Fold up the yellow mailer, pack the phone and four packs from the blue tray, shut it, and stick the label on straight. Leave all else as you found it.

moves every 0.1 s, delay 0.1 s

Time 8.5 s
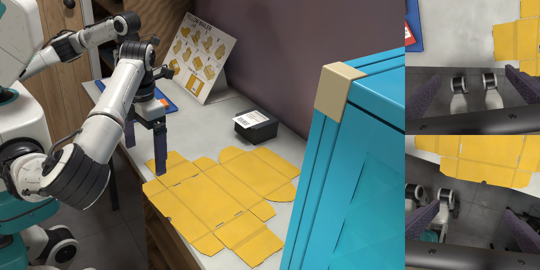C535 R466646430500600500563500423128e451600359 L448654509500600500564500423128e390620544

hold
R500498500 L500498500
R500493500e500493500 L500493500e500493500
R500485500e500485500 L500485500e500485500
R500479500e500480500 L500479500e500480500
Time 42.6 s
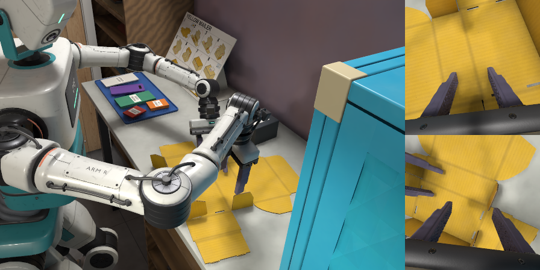C535 R519674445497597524558521421080e485618362 L513696476511586450402500480060e445631553

R476500504508475495500
R476500503507476495500
R475500504507476494500e494502486
R475500504507476494500e494502487
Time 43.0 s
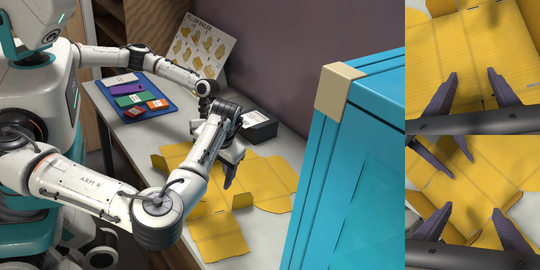C535 R508673447496594533585521451080e482621355 L513696476510586450402500480060e445631553

R475499504507476495500
R475499504507476495500
R475500504507476494500
R476502503508476494500
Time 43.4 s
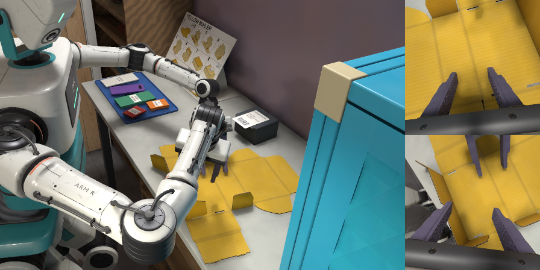C535 R497673449492591540597516483080e480623351 L513696476510586450402500480060e445631553

R478507503507476495500
R487524503506478495500
R498541503506481496500 L497505499
R510544504504489498500 L494487499503499500500
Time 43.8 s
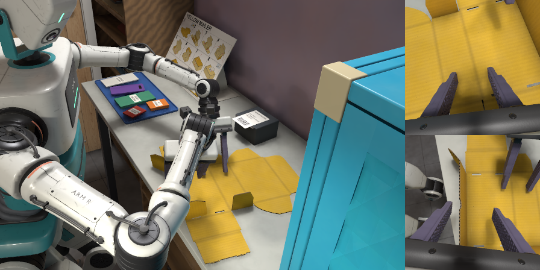C535 R488680450484587546597506524080e476631348 L513696476511586450402501480060e445631553

R516538505501496499500 L488467499505497500500
R511529503e501508507 L482454499508495499500
R504521501 L474457499511493498500
R502511500 L465469499513493497500
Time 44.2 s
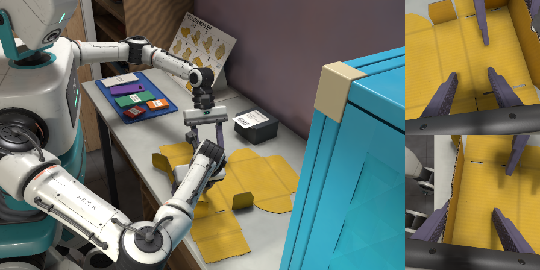C535 R493695452481587546595504531080e476635351 L508684476513589457403503476060e444624556

L458481501515494496500e498474505
L454492502516496495500e502478499
L453501502516498495500e506484494
L460517503514499497500
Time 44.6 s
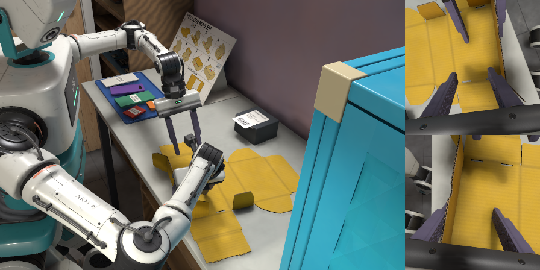C535 R493695452483586548595502531079e476635351 L487674476526595483407519469060e444611558

L471531507510499498500
L483539516505499500500
L492539525
L502525529
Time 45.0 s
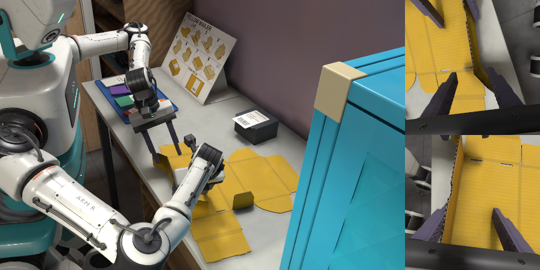C535 R493695452483586548595501531079e476635351 L477685480529595495408527470060e444615558

L512510527
L521503518
L525501509
L518500504
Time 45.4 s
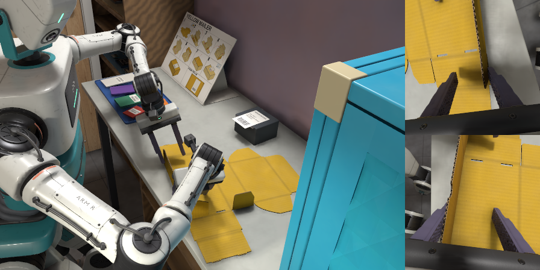C535 R493695452483586548595501531079e476635351 L481691491528596494408526470060e436618565

hold
L502500500
Le501495500
hold
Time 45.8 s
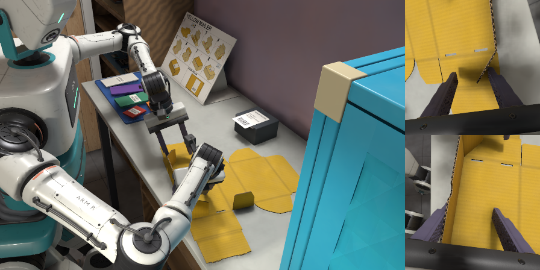C535 R493695452483586548595501531079e476635351 L485691492528596495408526470060e437618564

hold
hold
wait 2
L502501500
hold
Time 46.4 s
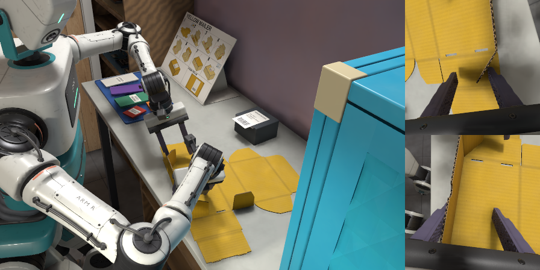C535 R493695452483586548595501531079e476635351 L485691492529596495408526470060e437616564

hold
hold
L513502494499500502500
L524503488499500504500
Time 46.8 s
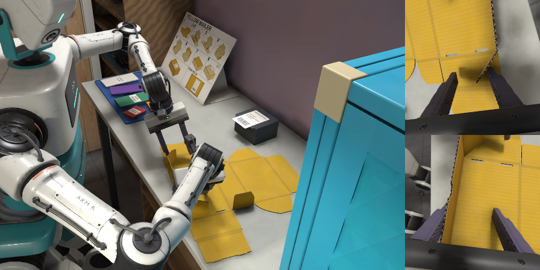C535 R493695452483586548595501531080e476635351 L486691491528596495408525470060e437616564

L523503481498500506500
L516503476497500507500
L508503472497500509500
L502504470496500510500
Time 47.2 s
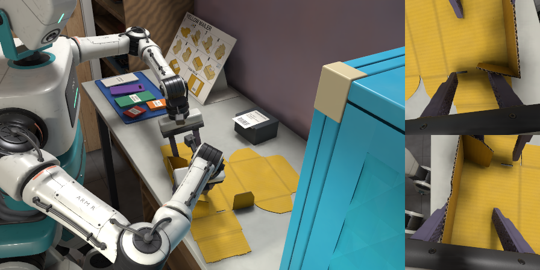C535 R493695452483586548595501531080e476635351 L494693481516598491405512470060e449618552

L495504474496500509500
L489503481497500508500
L488502489
L491502494
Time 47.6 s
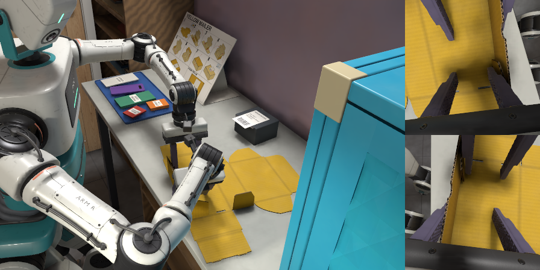C535 R493695452483586548595501531081e476635350 L491694472505599487405501470059e452620547

L492502495
L496503498500500501500
L505504505
L513505513
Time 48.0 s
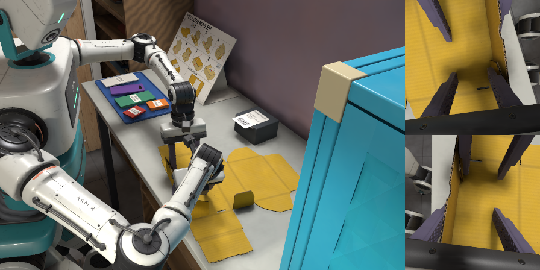C535 R493695452483586548595501531080e476635350 L491694472504599487405500469060e452620547

L515505524
L511503530
L504501532e485494520
L500499533500498500500
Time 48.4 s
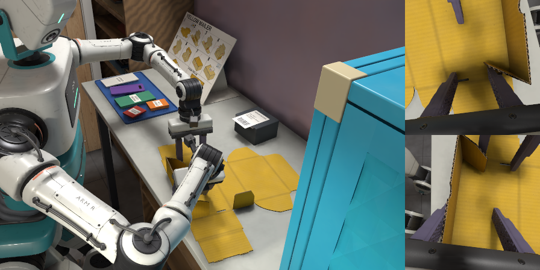C535 R493695452483586548595501531079e476635351 L495695482504599487405500469060e449621551

L506494530500488501500
L515490525500477503500
L518490519501472504500
L517494513501471503500
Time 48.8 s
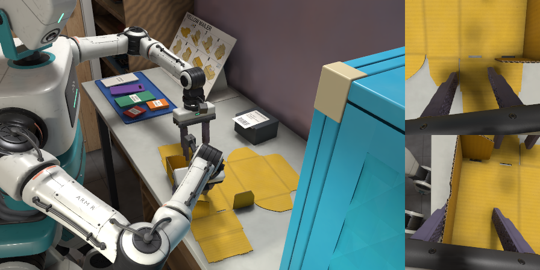C535 R493695452483586548595501531079e476635351 L499691495505599488415498448060e444618557

L515497509501471503500
L515497507501471503500
L514498505500472503500e507495493
L513499504500472503500
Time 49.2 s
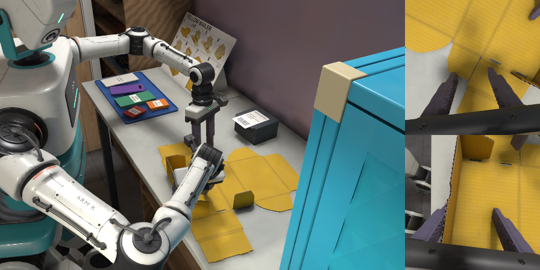C535 R493695452483586548595501531079e476635351 L506689498505599491451494413060e447616554

L513500504501471503500
L513501504501471503500
L512501503500472503500
L510503503500472503500
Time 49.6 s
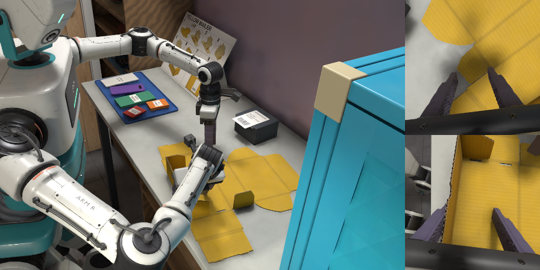C535 R493695452483586548595501531079e476635351 L511689500504600494489494401060e450616551

L507506502500471503500
L505509501501473502500e503502495
L503506501501484501500e502499497
hold
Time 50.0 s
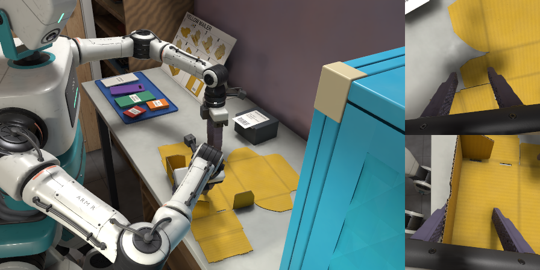C535 R493695452483586548595501531079e476635351 L513691500502600495529495404060e452617548

hold
hold
L499509501500499500500
L497516502500497501500
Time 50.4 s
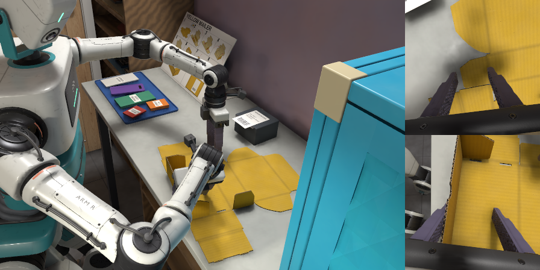C535 R493695452483586548595501531079e476635351 L513693501502600495531495405060e452618548

L498516502
L501511499499499500500
L502506496
L503502494
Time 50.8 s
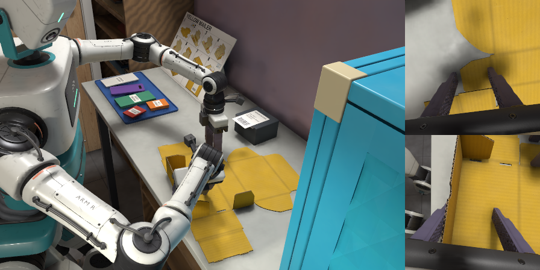C535 R493695452483586548595501531079e476635351 L512697501502600495534495406060e451620548

L504501492
L504501492
hold
L503500495
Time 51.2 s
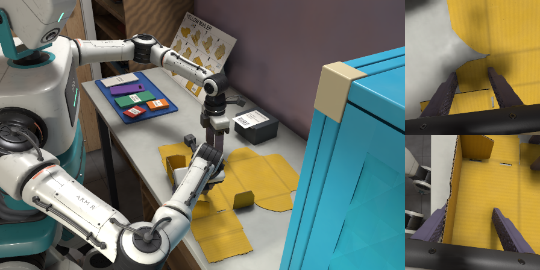C535 R493695452483586548595501531079e476635351 L513697499501600496534496406061e453620546

L502497495
L502494495
L502492494
L502489493
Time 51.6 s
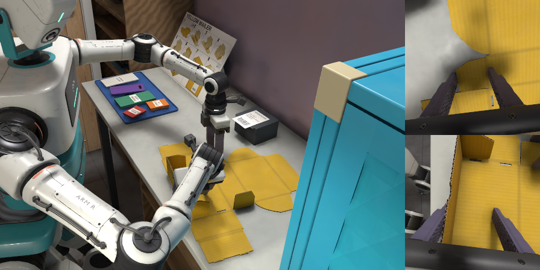C535 R493695452484586547595501531079e476635351 L513696499501600496534496406061e453620546

L503487491
L504486489
L505486486
L506487484
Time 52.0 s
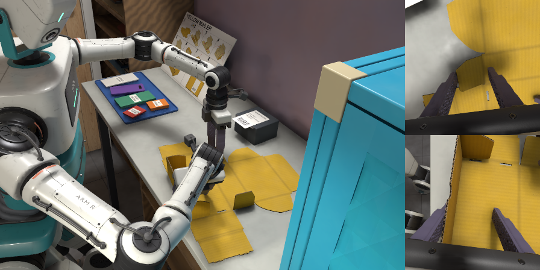C535 R494695452484587547595501531080e476635351 L514689496501600497534496406061e454617544

L506490481e507491490
L507493480e507493489
L507497478496501499500
L508502478494501498500
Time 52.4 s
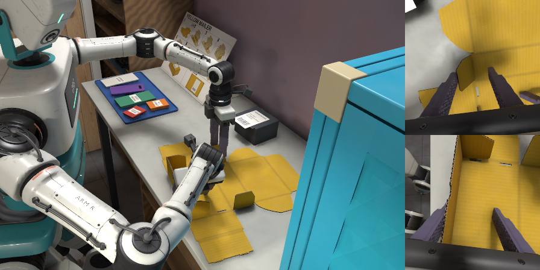C535 R494695452484586548595501531080e476635351 L516683491502600497534496406061e457613540

L508507478493500498500
L508512478493500498500
L508512480493500498500
L507508483494500498500
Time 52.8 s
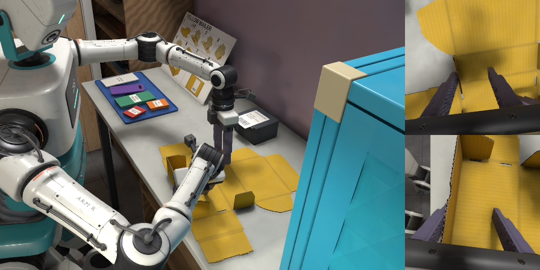C535 R494695452484586548595501531080e476636350 L520686480504599488534487407060e459616536

L507510485496500498500
L506513487496500498500
L504514491496500499500
L503513494497500499500
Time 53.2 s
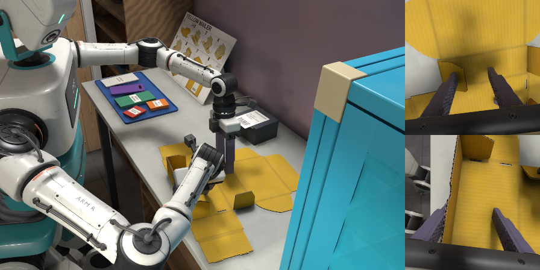C535 R494695452484586548595501531080e476636351 L521690475506598483533481408060e459619534

L502512497
L502509499
hold
L501501501
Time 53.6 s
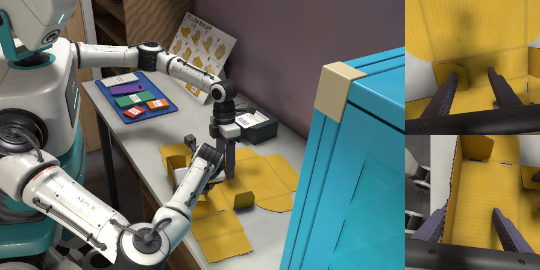C535 R494695452484586548595501531080e476635351 L522694474507598481533480408060e459622533

L500493503501500500500
L498485507502500501500
L496482514504500502500
L494485523506500504500e498486506
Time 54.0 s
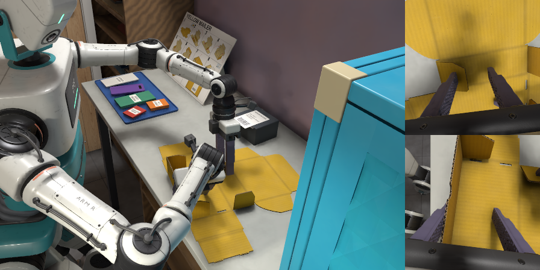C535 R494695452484586548595501531080e476635351 L521688477506599484533483407060e459619535

L493500537508501511500e503490496
L494515546508501518500
L496514530505501513500
L499505510
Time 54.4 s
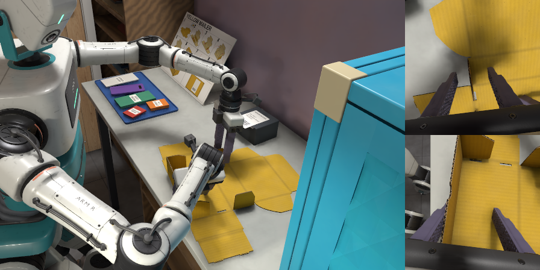C535 R494695452484586548595501531079e476635351 L518690493487599494534499406060e460617531

L500501501501500501500
hold
hold
hold
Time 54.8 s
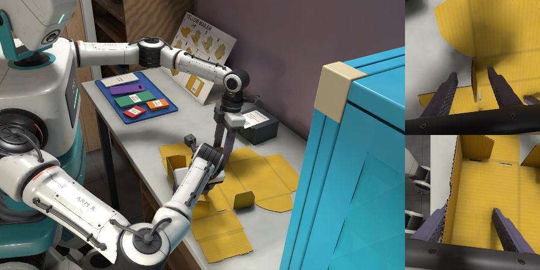C535 R494695452484586548595501531080e476636351 L518690493487599495534500406060e461617530

L501501500500500500460
L501501500500500500460
L501501500500500500460
hold
L501501501500500500460
L501501501500500500467
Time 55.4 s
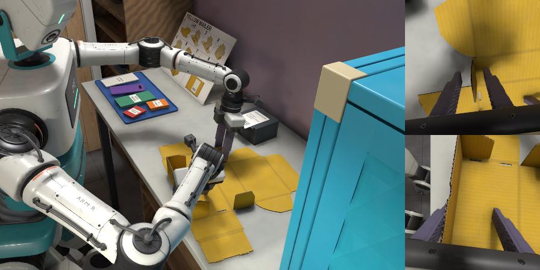C535 R494695452484586548595501531080e476636351 L518690493487599495534500406022e461617531

L501501500
hold
L501501502
R498509499498503503500 L503501501500503500500
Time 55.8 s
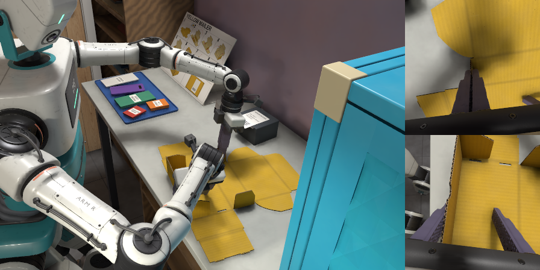C535 R494695452484586548595501531080e476636351 L518690492487599495534500406002e461618531

R498509500498505503500 L506501500500505500500
R497509500498507503500 L510501498501507500500
R496509501498508503500 L512501496501510500500
R496509500498508503500 L511501495500509500500
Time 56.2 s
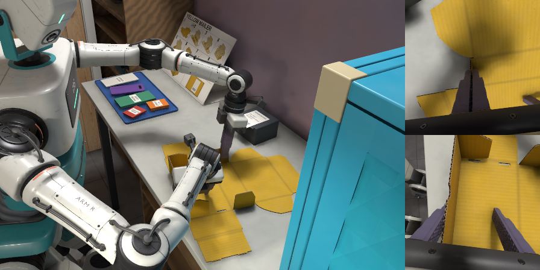C535 R494695454488586549597501523080e475636350 L521690492487599496527500404002e462617527

R495508500498507503500 L509501495500508500500
hold
hold
hold
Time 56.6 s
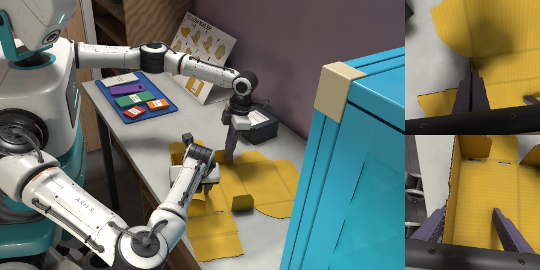C535 R494695454492586550599500516080e475636349 L524690490486599498520501402002e464617520

L499498501499500500506
L497495502500499500500
L492491501500499501500
L487487499
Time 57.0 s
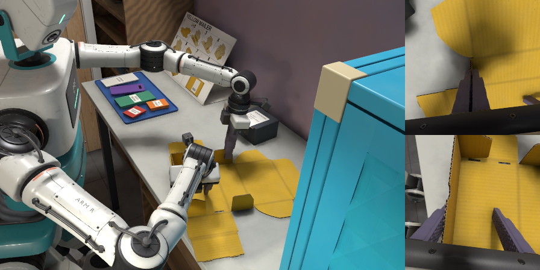C535 R493695454492586550599500516080e475636349 L523689491488599498522500402002e463617524

L481487496499501505500
L477488493498501507506
L474492491497502509506e499496505
L473496490497502509500
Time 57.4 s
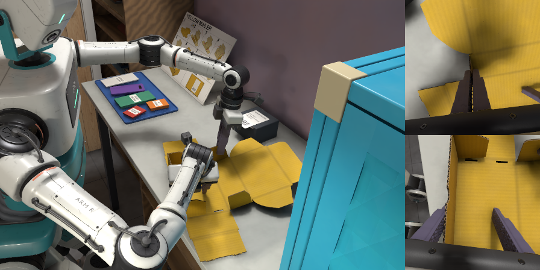C535 R492695454491586550599501517079e475636349 L516685491485599498523501403004e461616530

L475500490497502509506
L477503490497503508500
L483506492498503507506
hold
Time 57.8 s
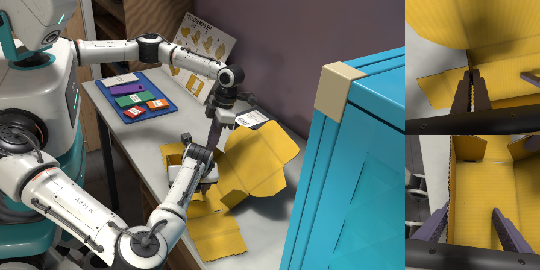C535 R492695454490586549599502517079e475636349 L508684489479598495523500403005e460615533

hold
hold
hold
L495504497501501498504
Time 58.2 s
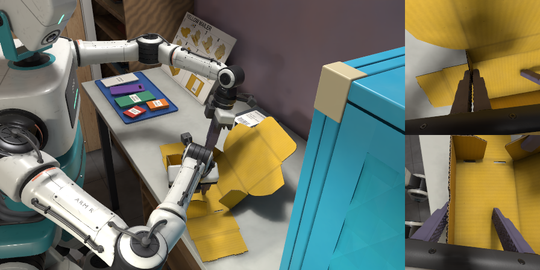C535 R492695454490586549599502517079e475636349 L507684488478597495523500403004e460615533

L494502498502500494500
L493502498502500493500
L491503497502501494500
L490504496503502495504
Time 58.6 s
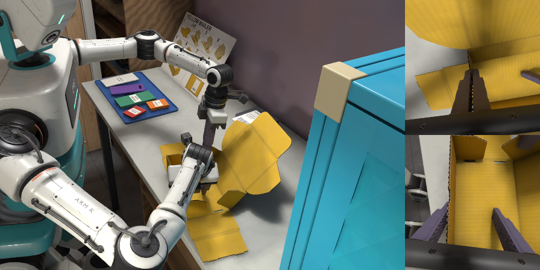C535 R492695454490586549599502517079e475636349 L505684488490599498525500403003e457615539

L489506495503502496500
L488507495503503497500
L487509494502503497500
L487511494503502498500
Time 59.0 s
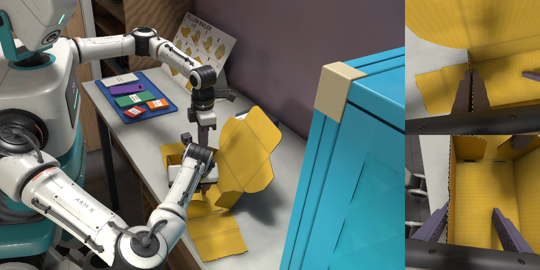C535 R492695454490586549599502517079e475636349 L503685488505600502525501403003e454614546

L487512494503502498500
L487514495503503498500
L488515495502503498500
L489517495502503498500
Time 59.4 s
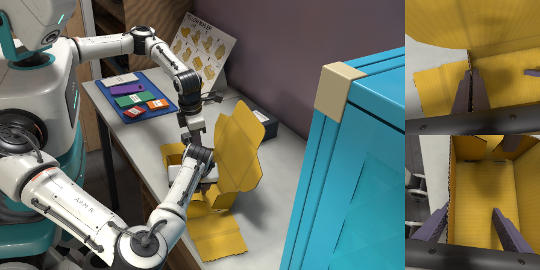C535 R492695454490586549599502517079e475636349 L500686487517598506525501403003e452614548

L490517496503502498500e501503498
L493515496502502501500e502502497
Le503504495
hold
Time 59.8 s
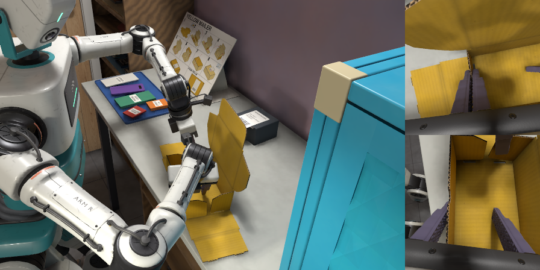C535 R492695454490586549599502516079e475636349 L498688486523597508525502403003e452614548

hold
L497508498500501503500
L497507499499500502500
R503509499499501502500 L495508499
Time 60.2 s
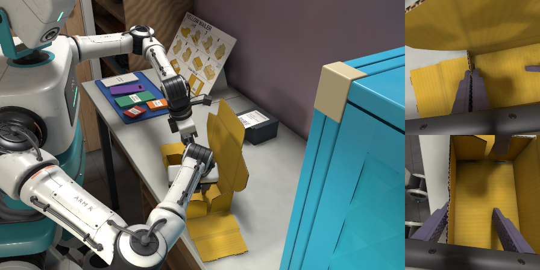C535 R492695454490586550599502516079e475635349 L497688486523597507526501403002e451614549

L494510498500501504500
L494510498500501505500
L495509498
hold
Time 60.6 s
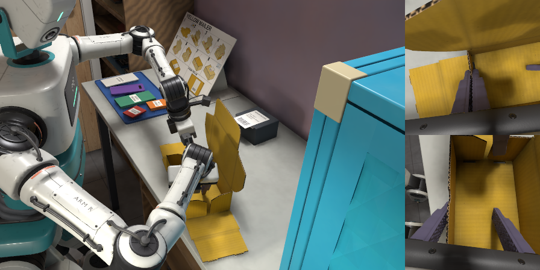C535 R492695454490586550599502516079e475635349 L497689486523597507526501403002e451615549

hold
R503486495497505503500 L497508498500500504490
R503463491495511504500
R503450488494517504500
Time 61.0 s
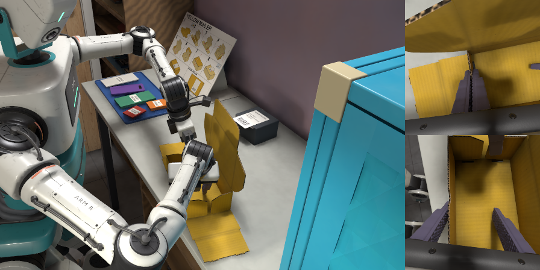C535 R493691452491587548599504511080e475634349 L497689485522597507526501404002e451615549

R505454482492522504500 L497507500
R509469477491524505500 L497507500500501503500
R512483473491524505500
R514493471491524505500
